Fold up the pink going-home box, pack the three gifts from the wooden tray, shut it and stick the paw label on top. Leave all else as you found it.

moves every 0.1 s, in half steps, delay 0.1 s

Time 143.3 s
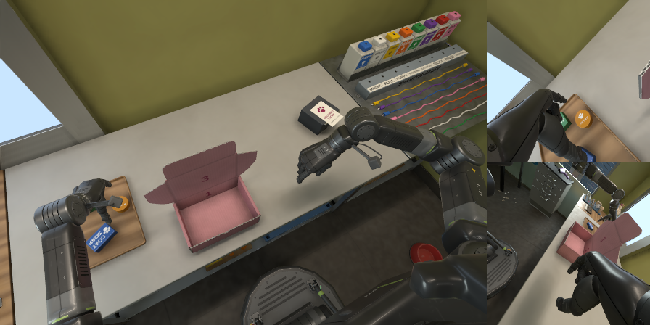C559 R559668345500600500409500459034t515513625i515581625m506544574r490540566l479539560e654639347 L404677324500600500528500404072t515512623i515394624m506457574r490459566l479461559e443632231

L445500540500460502500
R502498500 L465498527502470502500
L486496513
R504498498
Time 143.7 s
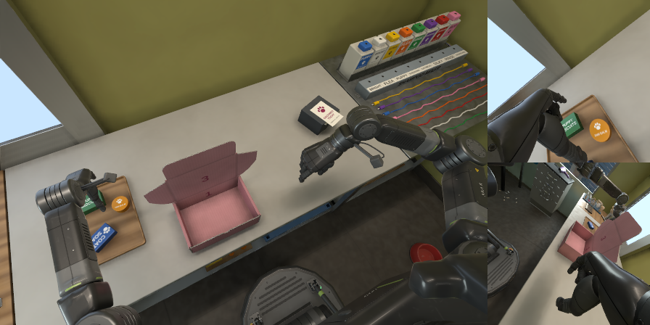C559 R559668346501600500409501459034t515513625i515581625m506544574r490540566l479539560e654637347 L394677331500600500552500414072t515512623i515394624m506457574r490460566l479461559e446631243

hold
hold
hold
hold
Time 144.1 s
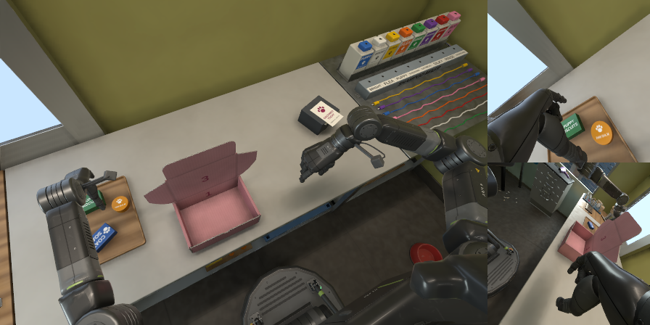C559 R560668345501600500409501459034t515513625i515581625m506544574r490540566l479539560e654637347 L394677332500600501553501415072t515512623i515394624m506457574r490460566l479461559e446631243

R504500500
hold
hold
hold
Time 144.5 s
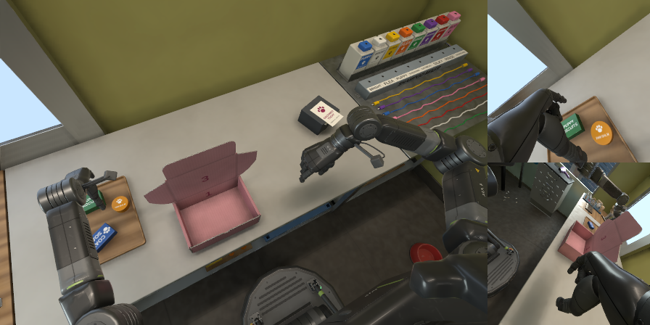C559 R560669346501600500409501459034t515513625i515581625m506544574r490540566l479539560e655638347 L394677332500600501553501415072t515512623i515394624m506457574r490460566l479461559e446631243

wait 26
Li502500500m500500508
Li505500500m499490529
Li507500500m499463546
Li506499500m500441539
Lm501455520
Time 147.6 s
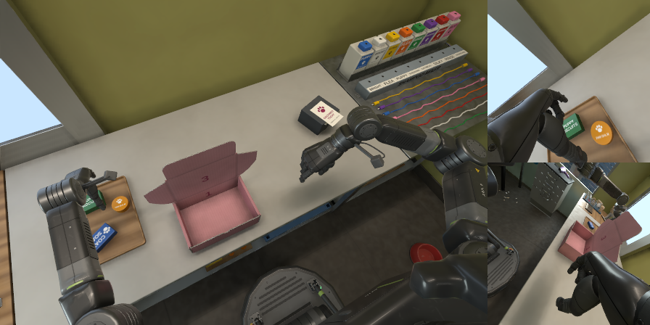C559 R560669346501600500409501459034t515513625i515581625m506544574r490540566l479539560e655638347 L394677332500600501553501415077t515512623i520395624m505446606r490460566l479461559e446631243

Lm501474503
Lm501489500
hold
hold
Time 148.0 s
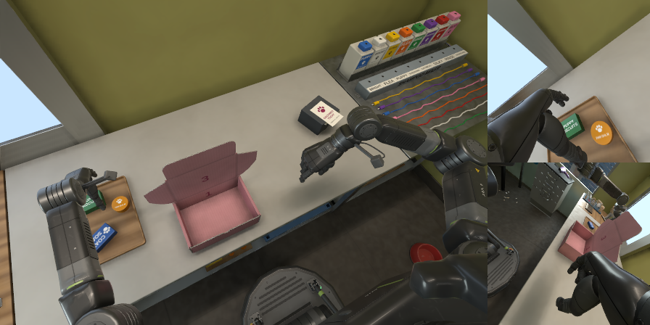C559 R560669346501600500409501459034t515513625i515581625m506544574r490540566l479539560e655638347 L394677332500600501553501415096t515512623i523394624m506397625r490460566l479461559e446631243

hold
Rt500497500i500504501m500500504
Rt500490501i503510502m499502521
Rt500481500i505518500m499522542
Rt500480499i506517499m500555544
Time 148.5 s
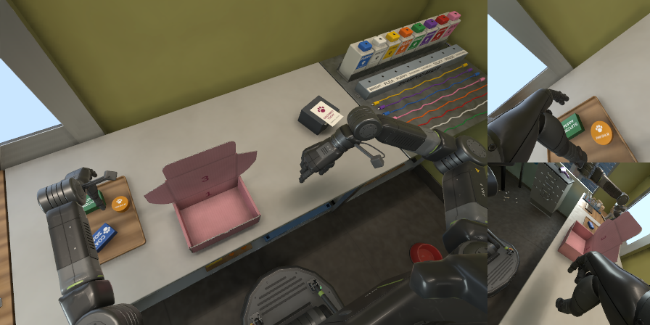C559 R560669346501600500409501459040t515510625i516586626m506543581r490540566l479539560e655638347 L394677332500600501553501415096t515512623i523394624m506394626r490460566l479461559e446631243

Rt500485497i505511498m501553527
Rt500492498i504507498m501539507
Ri502503499m501517500
hold
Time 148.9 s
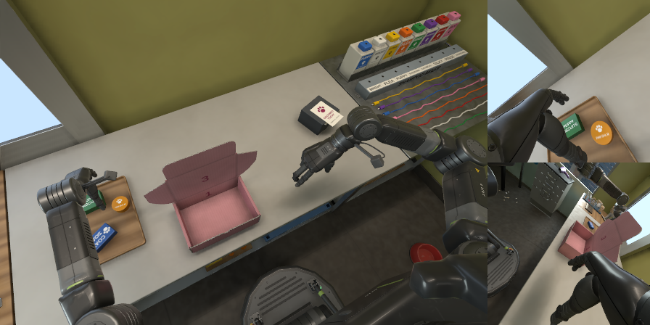C559 R560669346501600500409501459096t515489623i523601626m506599625r490540566l479539560e655638347 L394677332500600501553501415096t515512623i523394624m506394626r490460566l479461559e446631243

hold
hold
B502507500
B507520500
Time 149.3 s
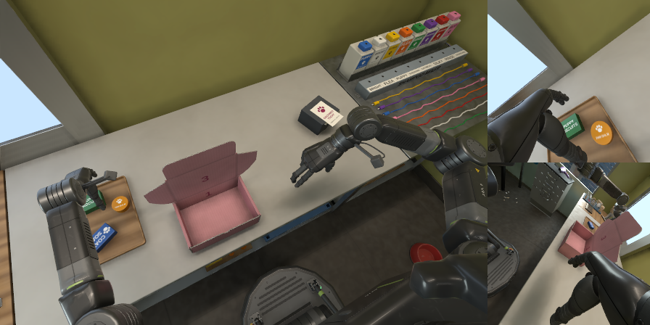C559 R560669346501600500409501459096t515488623i524604625m506606625r490540566l479539560e655638347 L394677332500600501553501415096t515512623i523394624m506394626r490460566l479461559e446631243

R498498498 B512534500
B514541500
B513538500
B509525500
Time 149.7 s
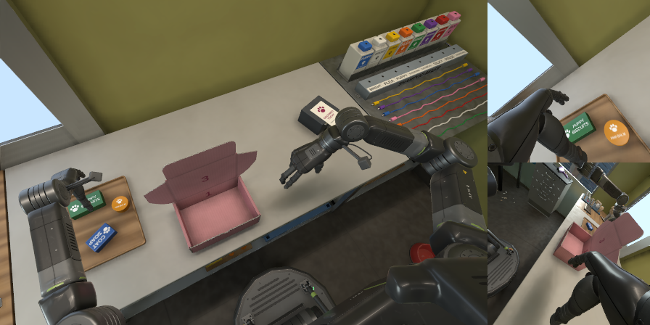C559 R548669344501600500409500459096t515488623i524604625m506606625r490540566l479539560e642638345 L382677330499600501553501415096t515512623i523394624m506394626r490460566l479461559e434631242

hold
hold
hold
hold
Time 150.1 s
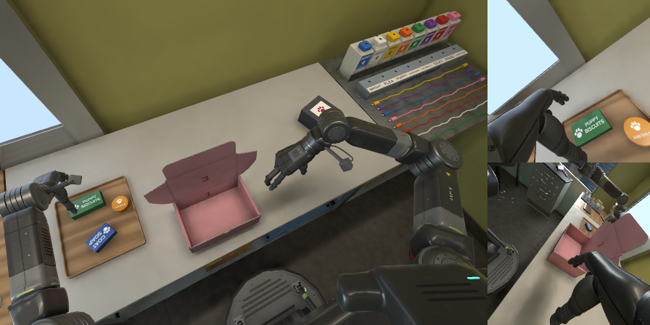C559 R541669343501600500409501459096t515488623i524604625m506606625r490540566l479539560e637638343 L375677329500600501553501415096t515512623i523394624m506394626r490460566l479461559e427631240

hold
hold
hold
hold
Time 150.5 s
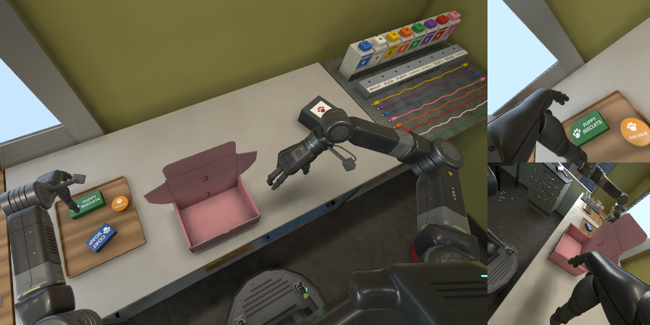C559 R541669343501600500409501459096t515488623i524604625m506606625r490540566l479539560e636638344 L375677329500600500553501415096t515512623i523394624m506394626r490460566l479461559e428631241

hold
hold
hold
hold
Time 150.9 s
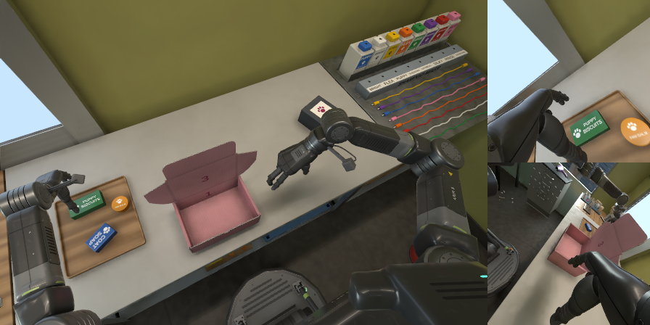C559 R541669343501600500409501459096t515488623i524604625m506606625r490540566l479539560e636638344 L375677329500600501553501415096t515512623i523394624m506394626r490460566l479461559e428631240

hold
hold
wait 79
L502526498t500492502i500506502m500502500
L500554500t500489502i500510502m500507500
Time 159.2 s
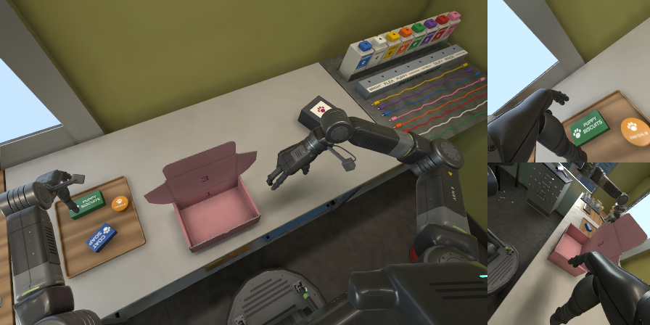C559 R541669343501600500409501459096t515488623i524604625m506606625r490540566l479539560e636638344 L375677329500600501553501415096t515512623i523394624m506394626r490460566l479461559e428631241

L498574498m500511500
L498572500500498500500t500494500m500511500
L498568498t500496500i501503500m500504500
L500562500i501503500m500503500
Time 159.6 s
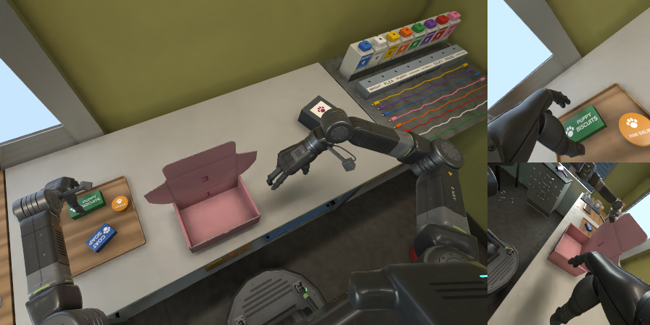C559 R541669343501600500409501459096t515488623i524604625m506606625r490540566l479539560e636638344 L375690329500600500553500415082t515501625i523404626m506405626r490460566l479461559e429637242

L500548500i500503500
L502534498t500498500i500498500m500501500
Lt500493500i500501500m500503500r500500499l500500499
L502504498t500499500i500499500m500500499r500500501l500501500
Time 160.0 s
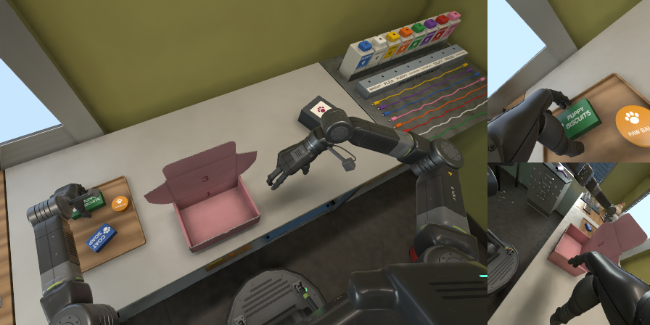C559 R541669343501600500409501459096t515488623i524604625m506606625r490540566l479539560e636638344 L374700329500600500553500415077t515498625i524406626m506407626r490460566l479461559e430642244

Lt500496501i500503500m500503500r500500499
Lt500504500m500499500r500500501l500500501
hold
hold
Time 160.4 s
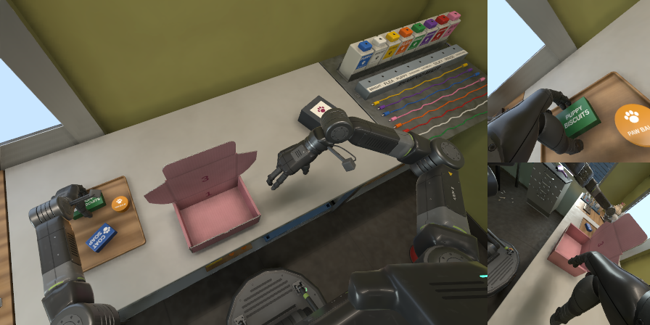C559 R541669343501600500409501459096t515488623i524604625m506606625r490540566l479539560e636638344 L374701329500600500553500415073t515496625i524408626m506409625r490460566l479461560e430642244

hold
L502494498
hold
hold
hold
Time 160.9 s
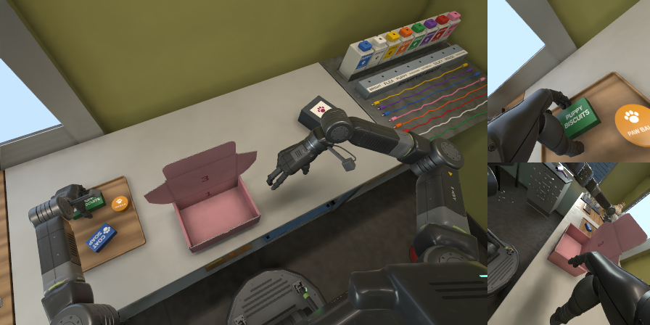C559 R541669343501600500409501459096t515488623i524604625m506606625r490540566l479539560e636638344 L374701329500600500553500415075t515498625i524408626m506408625r490460566l479461560e430642244

Lt500498500m500503500
Lt500496500i500503500m500505500
Lt500496500m500505500
Lt500496500m500505500
Lt500496500i500503500m500505500
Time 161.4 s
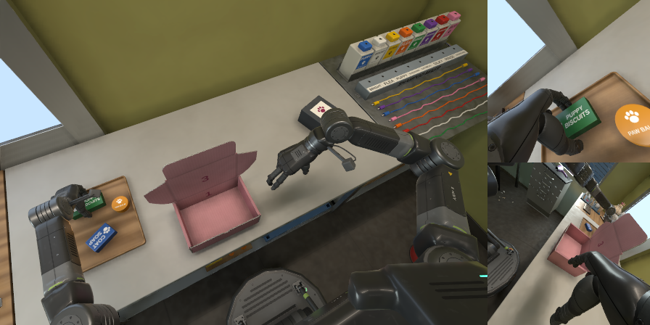C559 R541669343501600500409501459096t515488623i524604625m506606625r490540566l479539560e636638344 L374701329500600500553500415068t515495625i524411626m506413625r490460566l479461560e430642244

Lt500496500m500505500
Lt500496500i500503500m500505500
L502496498t500496500i500503500m500505500
Lt500496500m500505500
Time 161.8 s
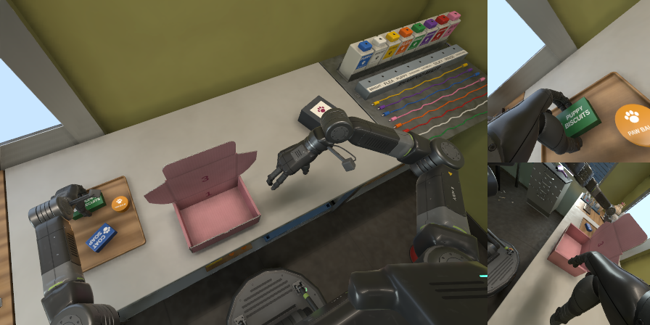C559 R541669343501600500409501459096t515488623i524604625m506606625r490540566l479539560e636638344 L374701329500600500553500415059t515490625i524414626m506419625r490460566l479461560e430642244

Lt500496500i500503500m500505500
Lt500501500i500503500m500500499
Li500504500m500499500
Li500504500
